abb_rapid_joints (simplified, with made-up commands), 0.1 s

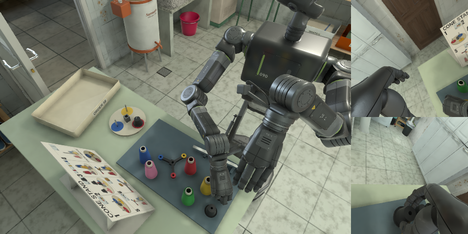R joints 61 9 -55 73 49 -69 4, 575 36 63, 0 0 -100, 71 70 0, 28, tips 15 23 124, 24 66 125, 6 66 125, -10 40 65, -21 39 58. L joints 96 8 -46 65 43 -105 37, 603 73 380, 0 0 -100, -100 0 0, 96, tips 15 12 123, 21 -106 124, 4 -106 125, -13 -107 122, -28 -104 102. Torso joints 338. Camera 938 78 941, -51 -36 -78, -56 83 -1
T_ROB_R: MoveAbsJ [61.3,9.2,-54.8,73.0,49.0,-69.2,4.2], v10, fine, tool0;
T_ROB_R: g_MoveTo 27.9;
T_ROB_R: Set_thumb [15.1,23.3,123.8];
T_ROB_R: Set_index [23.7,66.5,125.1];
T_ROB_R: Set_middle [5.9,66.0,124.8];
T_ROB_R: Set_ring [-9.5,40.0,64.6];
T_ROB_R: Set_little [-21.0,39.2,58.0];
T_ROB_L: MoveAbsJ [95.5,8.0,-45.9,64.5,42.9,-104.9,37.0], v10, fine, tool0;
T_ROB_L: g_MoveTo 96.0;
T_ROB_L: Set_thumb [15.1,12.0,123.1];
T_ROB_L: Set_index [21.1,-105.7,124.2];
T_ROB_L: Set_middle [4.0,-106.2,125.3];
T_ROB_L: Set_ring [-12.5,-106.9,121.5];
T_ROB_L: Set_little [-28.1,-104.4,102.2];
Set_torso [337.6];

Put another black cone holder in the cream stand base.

T_ROB_R: MoveAbsJ [65.6,9.2,-52.7,75.0,51.2,-74.8,5.4], v300, fine, tool0;
T_ROB_R: g_MoveTo 12.9;
T_ROB_R: Set_thumb [16.0,38.0,120.4];
T_ROB_R: Set_index [22.5,59.0,123.4];
T_ROB_R: Set_middle [5.6,60.7,123.0];
T_ROB_R: Set_ring [-9.5,40.0,61.6];
T_ROB_R: Set_little [-20.4,39.1,56.0];
T_ROB_L: MoveAbsJ [95.5,8.0,-45.9,64.6,42.9,-105.0,37.1], v10, fine, tool0;
